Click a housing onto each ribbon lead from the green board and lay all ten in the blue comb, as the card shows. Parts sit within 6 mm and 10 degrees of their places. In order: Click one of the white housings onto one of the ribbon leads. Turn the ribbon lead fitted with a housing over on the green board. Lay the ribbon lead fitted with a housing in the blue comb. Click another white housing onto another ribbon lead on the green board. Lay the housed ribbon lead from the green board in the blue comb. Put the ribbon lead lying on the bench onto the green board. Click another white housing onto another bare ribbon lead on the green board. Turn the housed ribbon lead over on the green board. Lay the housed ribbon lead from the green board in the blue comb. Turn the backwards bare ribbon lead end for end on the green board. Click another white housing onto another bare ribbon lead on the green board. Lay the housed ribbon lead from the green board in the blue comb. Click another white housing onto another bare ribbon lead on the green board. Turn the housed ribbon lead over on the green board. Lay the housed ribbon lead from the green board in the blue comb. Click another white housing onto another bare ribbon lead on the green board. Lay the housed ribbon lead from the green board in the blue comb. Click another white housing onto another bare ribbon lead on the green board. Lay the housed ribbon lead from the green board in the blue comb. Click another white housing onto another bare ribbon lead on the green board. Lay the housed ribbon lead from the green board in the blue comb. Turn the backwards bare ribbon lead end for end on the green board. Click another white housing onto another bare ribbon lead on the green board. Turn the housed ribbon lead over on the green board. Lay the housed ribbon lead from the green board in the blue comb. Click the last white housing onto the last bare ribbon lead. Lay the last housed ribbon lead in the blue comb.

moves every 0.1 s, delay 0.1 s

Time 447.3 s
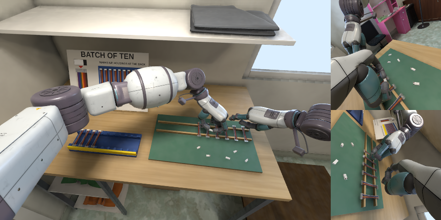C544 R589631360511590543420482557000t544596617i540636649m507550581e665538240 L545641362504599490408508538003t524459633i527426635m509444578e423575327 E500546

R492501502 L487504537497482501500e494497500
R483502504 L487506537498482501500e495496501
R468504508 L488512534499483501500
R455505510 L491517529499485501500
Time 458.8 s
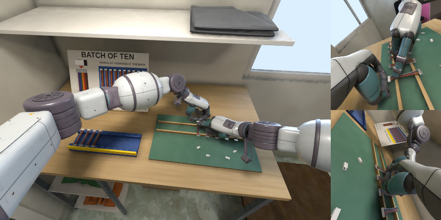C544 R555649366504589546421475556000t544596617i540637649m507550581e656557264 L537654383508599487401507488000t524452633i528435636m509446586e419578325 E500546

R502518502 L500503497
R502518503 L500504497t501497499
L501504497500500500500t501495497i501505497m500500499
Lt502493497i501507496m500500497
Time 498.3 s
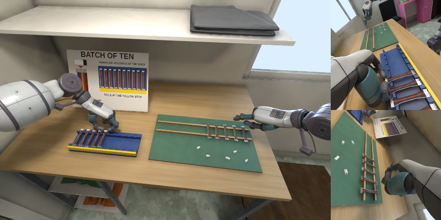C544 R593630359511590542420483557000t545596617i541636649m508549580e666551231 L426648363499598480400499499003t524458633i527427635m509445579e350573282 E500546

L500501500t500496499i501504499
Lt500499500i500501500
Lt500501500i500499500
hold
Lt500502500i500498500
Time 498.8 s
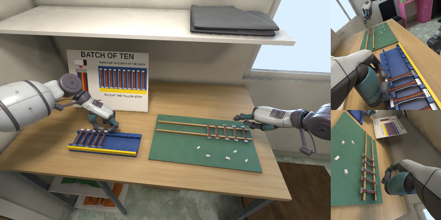C544 R593630359511590542420483557000t545596617i541636649m508549580e666551231 L426649363499598480400499499003t524459633i527426635m509445579e350573282 E500546

Lt500502500i499497500m500501503
Lm500500507
Lm500500507
Li500499500m500500508
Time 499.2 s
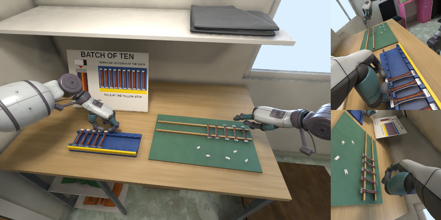C544 R593630359511590542420483557000t545596617i541636649m508549580e666551231 L426649363499598480400499499006t524461633i526423635m509445584e350573282 E500546

L500499500m500500507
Lm500501505
L500498500
L500496500m500500501
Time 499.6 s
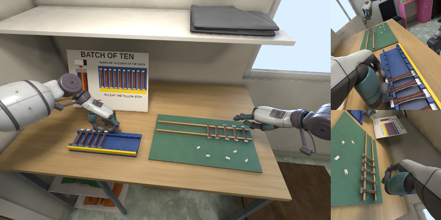C544 R593630359511590542420483557000t545596617i541636649m508549580e666551231 L426648363499598480400499499007t524461633i526423635m509446592e350573282 E500546

L500493500
L500490500m500500501
L500488500
L499487500
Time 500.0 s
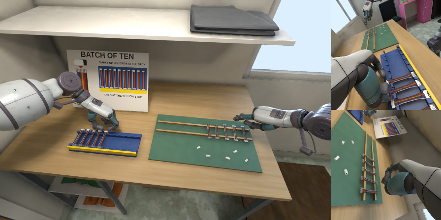C544 R593630359511590542420483557000t545596617i541636649m508549580e666551231 L426645363499598480400499499007t524461633i526423635m509446593e349571281 E500546

L499492499
L500497500
L501500500
hold
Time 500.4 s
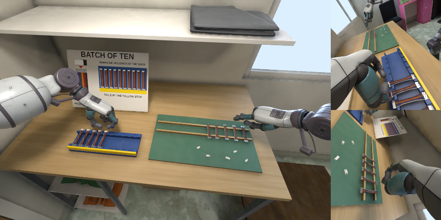C544 R593630359511590542420483557000t545596617i541636649m508549580e666551232 L426643363499598480400499499006t524461633i526423635m509446593e349571281 E500546

L501499500t500502501i500498500
L506495499500499500500e498494500
L514490497501497500500
L530486493502495500500
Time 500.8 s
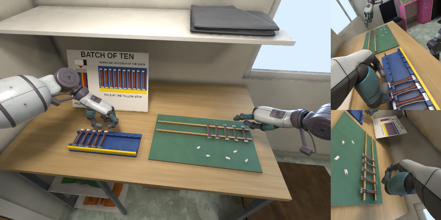C544 R593630359511590542420483557000t545596617i541636649m508549580e666551231 L428641362499598480400499498009t524463634i526421635m509446593e348569281 E500546

L546487490503493500500
L557490488504492500500
L560493487504491499500e506502507
L561496486504491499500e508502510
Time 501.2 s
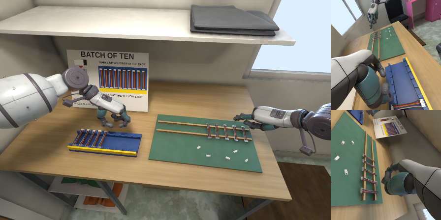C544 R593630359511590542420483557000t545596617i541636649m508549580e666551231 L447637359500599484401498488009t524463634i526421635m509446593e350570283 E500546

L561497487504490499500e511504513
L563499487504490498500e515508516
R500500500501500500500 L562500487504491498500e518509517
L562502486504491499500e523512519
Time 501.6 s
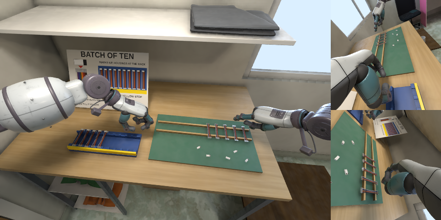C544 R593630359511590542420483557000t545596617i541636649m508549580e666551231 L472635353503599489403500474009t524463634i526421635m509446593e356572290 E500546

L562503487504491499500e526514521
L563506487504491499500e530519522
L562508487505491499500e534523521
L562510487505490499500e539527519
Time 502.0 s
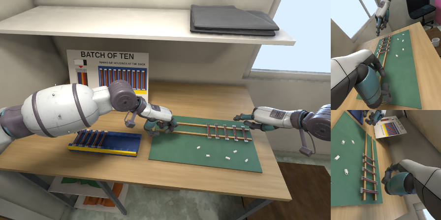C544 R593630359511590542420483557000t545596617i541636649m508549580e666551231 L498637348504600494407502463009t524463634i526421635m509446593e369579299 E500546

L561512487504490499500e542530517
R500500500 L558517488504491499500e544534513
L551523489504492499500e542535507
L535523493504493499500e530529501
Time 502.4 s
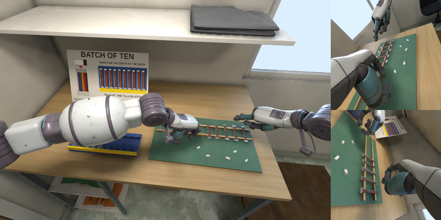C544 R593630360511590542420483557000t545596617i541636649m508549580e666551231 L522643343506600500413505451009t524463634i526421635m509446593e386591305 E500546

L518519497503495499500
L505513499
hold
hold
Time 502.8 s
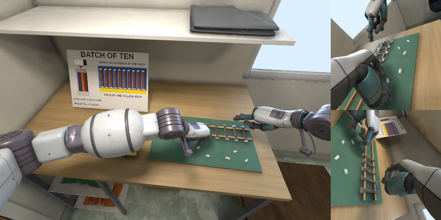C544 R593630360511590543420483557000t545596617i541636649m508549580e666551231 L529649342506600503416507447009t524463634i526421635m509446593e391597304 E500546

hold
L506503503501501501500
L510506505
L509508504
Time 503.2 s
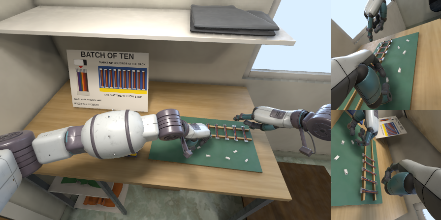C544 R593630360511590543420483557000t545596617i541636649m508549580e666551231 L530650343506600504415507448009t524463634i526421635m509446593e393597305 E500546

L505508502500501500500
L501507500
L500506500
hold
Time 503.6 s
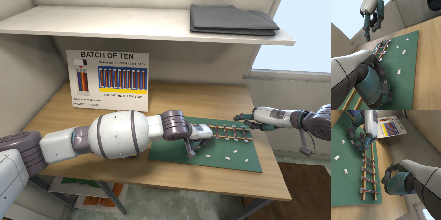C544 R593630360511590543420483557000t545596617i541636649m508549580e666551231 L532653343506600504415507449009t524463634i526421635m509446593e394599305 E500546

hold
hold
Lt500498500i500502500
Lt500494500i500505500
hold
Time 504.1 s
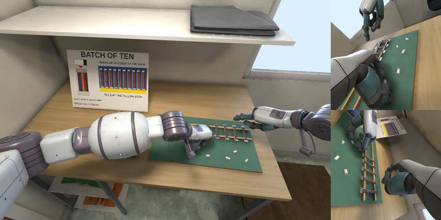C544 R593630360511590543420483557000t545596617i541636649m508549580e666551231 L532654343505600504415507448008t524462633i526422635m509446593e394599305 E500546

Lt500496500i500505500
Li501505500
Lt500501499i500502499
Lt501499499i501503498m500500497
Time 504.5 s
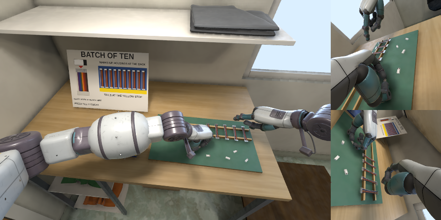C544 R593630360511590543420483557000t545596617i541636649m508549580e666551231 L532653343506600504415507448003t524459633i527426636m509446593e394599305 E500546

Lt501498498m500501496
Lt501496499i501505498
Lt501495499m500500496
Li501506498m500500496
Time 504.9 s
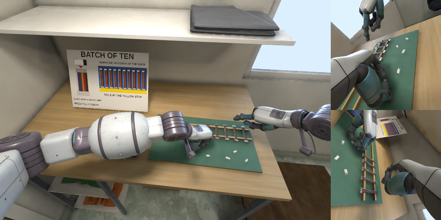C544 R593630360511590543420483557000t545596617i541636649m508549580e666551231 L532654343506600504415507448002t524459633i527426635m509447588e394599305 E500546

Lt501494498m500500496
Li501507497m500500496
hold
Lm500500496
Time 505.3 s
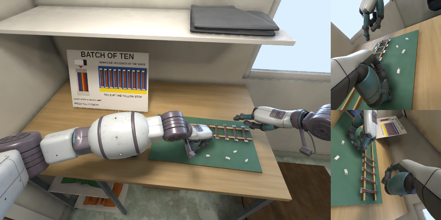C544 R593630360511590543420483557000t545596617i541636649m508549580e666551231 L532654343506600504415507448002t524459633i527426636m509446583e394599305 E500546

hold
hold
L500500500m500499498
L500497500
L500493500
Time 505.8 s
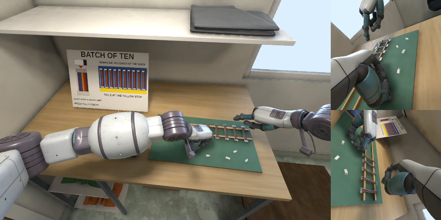C544 R593630360511590543420483557000t545596617i541636649m508549580e666551231 L532653343506600504415507448003t524459633i527427636m509446580e394599305 E500546

L499488501t501493497m500499499
L500485502500502500500
L502484507499505499500
L507482519497509499500
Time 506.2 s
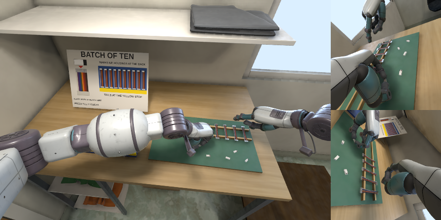C544 R593630360511590543420483557000t545596617i541636649m508549580e666551231 L532648344506600504414507450003t524459633i527427636m509445578e394595307 E500546

L512481533496512500500
L516484544495514499500
R500501501 L519490548495515499500
R494501502 L519496550495516499500
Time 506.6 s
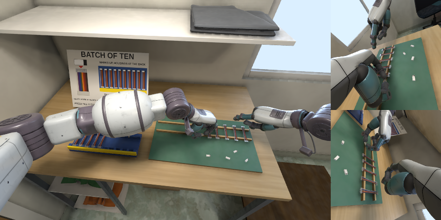C544 R593630360511590543420483557000t545596617i541636649m508549580e666551231 L537642358507600497406505465003t524459633i527427636m509445578e403585317 E500546

R486501504500499500500 L520501549495516499500
R473504506500498500500 L520511545496515498500
R464506509500498500500 L519517539497514498500
R458508510500498500500 L514520524498510499500e540505506
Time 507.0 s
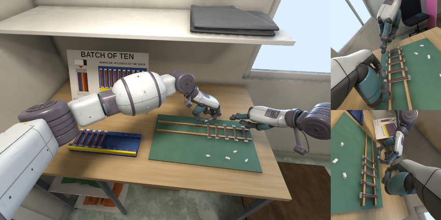C544 R586631362510590543419483556000t544596617i541636649m508549580e664558237 L545644377507599489401506486003t524459633i527427636m509445578e423585323 E500546

R459508510500498500500 L508516510499507500500
R467507506 L503510502500503500500
R478504502
R490502500
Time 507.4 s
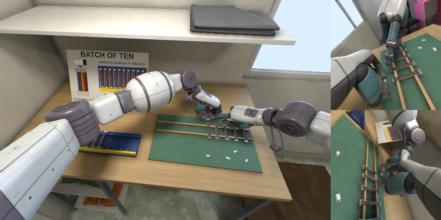C544 R571634365510590542418483554000t545596617i541636649m508549580e660569244 L548649381507599486400506495003t524459633i527427636m509445578e430586323 E500546

hold
hold
hold
R498512497500499500500 L499502498502500502500
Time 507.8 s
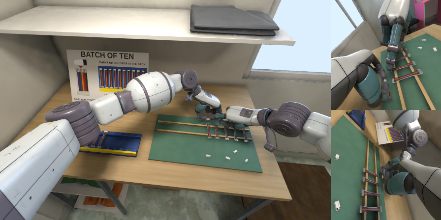C544 R569635365510590543418483554000t545596617i541636649m508549580e659569245 L548649381507599486400506494003t524459633i527427636m509445578e430586323 E500546

R497522495500499501500 L498502497504499503500
R497526495 L498502496504499503500
R499521497e498506500 L499501496504499503500
R499516498 L499502496505499504500
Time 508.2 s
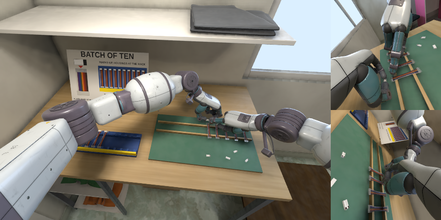C544 R568643363508590543417482554000t544596617i541636649m508549580e658573244 L547650380504600491400503494003t524459633i527427636m509445578e428585323 E500546

R499510499 L499502496505498503500
R499507500 L499501498503499502500
R499505500
R500504501
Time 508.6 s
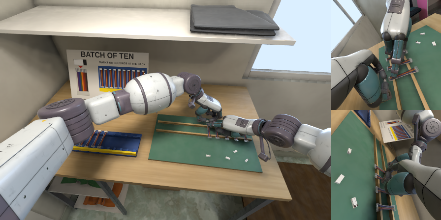C544 R568647363508590543417482553000t544596617i540636649m508549580e658574244 L547651379500600496400499492003t524459633i527427636m509445578e426583324 E500546

R501503502
Ri500499501
R500503503
R500505502
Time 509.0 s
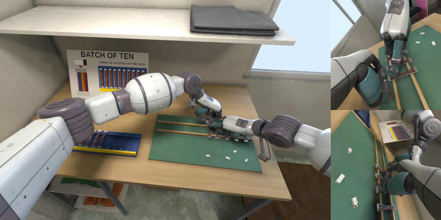C544 R568647363507590543417481553000t544596617i540636649m508549580e658574244 L547651379500600496400499492003t524459633i527427636m509445578e426583324 E500546

R501507502
R501509502
R501511502
R501512502
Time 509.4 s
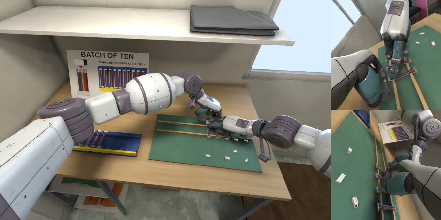C544 R568648364506590544417479552000t544596617i540637649m508549580e658574245 L547651379500600496400499492003t524459633i527427636m509445578e426584324 E500546

R501513502
R500514502i501497501
R500515503
R500515503i502495502
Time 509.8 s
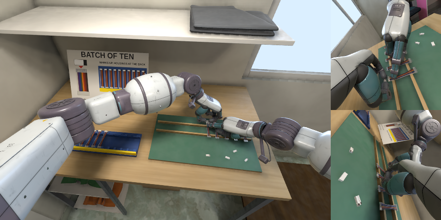C544 R568649364504589545418477552000t544596617i538639649m508549580e658574244 L547651379500600496400499492003t524459633i527427636m509445578e426584325 E500546

Ri503494502
hold
Ri504493503
Ri504492503
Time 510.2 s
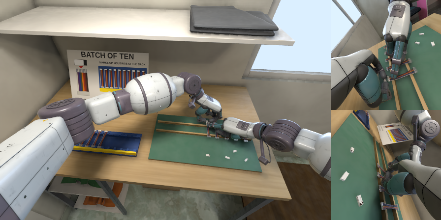C544 R568649364502589546418475552000t544596617i538639649m508549580e658574244 L547651379500600496400499492003t524459633i527427636m509445578e426584325 E500546

Ri504492503
Ri505491503 L500502503
L500502504
Ri505491503 L500502504
hold
Ri504490503
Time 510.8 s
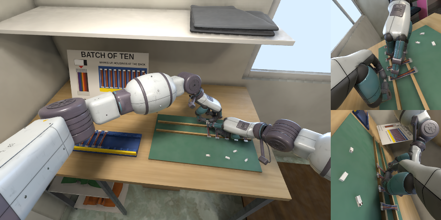C544 R568649364502589546418475552000t544596617i539638649m508549580e658574244 L547651380500600496400499492003t524459633i527427636m509445578e427584325 E500546

hold
Ri504490504 L500501503
L500499506
R500513503i505489504 L501497509
R500511503 L501497511
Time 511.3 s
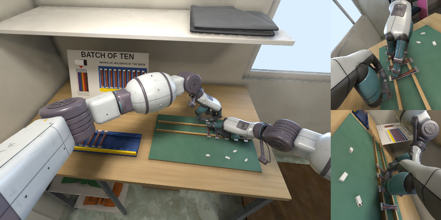C544 R568649364502589546418475552000t544596617i540637649m508549580e658574244 L547650381500600496400499492003t524459633i527427636m509445578e428583325 E500546

R499509504 L501498509
R499507504
R498506504i503490503 L500500503
R498505503i502491503
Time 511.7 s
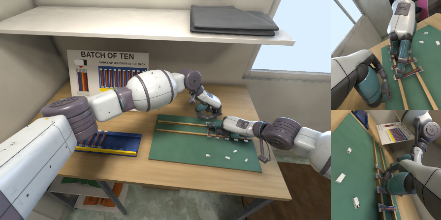C544 R567648364503589545418477552000t544596617i542634650m508549580e658574244 L547649383500600496400499492003t524459633i527427636m509445578e429583325 E500546

R499504503
R499503503i501494502
R499502504i500495501
R499501503
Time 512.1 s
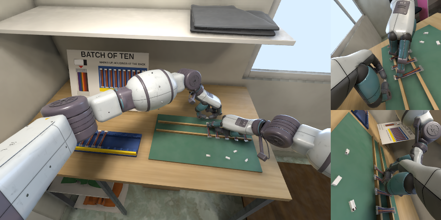C544 R567646365505590544418479553000t544596617i543630652m508549580e658575245 L547649383500600496400499492003t524459633i527427636m509445578e429582325 E500546

R499500503i499497501
R499498503i499500500
R499497503
R499496503i498502500
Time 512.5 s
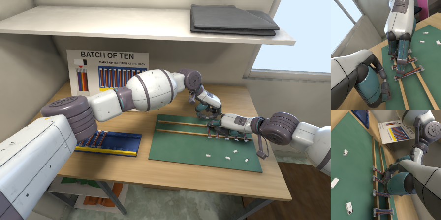C544 R566645365507590543417481553000t544596617i542629652m508549580e657575246 L547649383500600496400499492003t524459633i527427636m509445578e429582325 E500546

R499493502i498505498
R500486501i498506498
R502483500
R505484498
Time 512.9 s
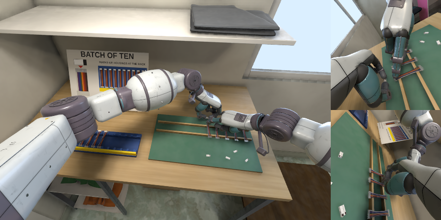C544 R566640366508590543417482554000t544596617i540635650m508549580e658573246 L547649383500600496400499492003t524459633i527427636m509445578e429582325 E500546

R508488497500500499500
R509490497
R508492498
R505496499
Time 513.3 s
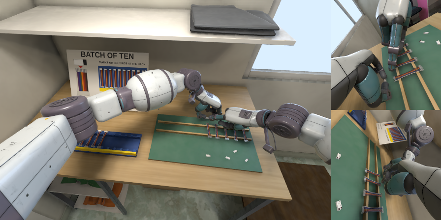C544 R570635365509590543417483554000t544596617i540636650m508549580e660569244 L547649383500600496400499492003t524459633i527427636m509445578e429582325 E500546

hold
R500501500
hold
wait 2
L501500498
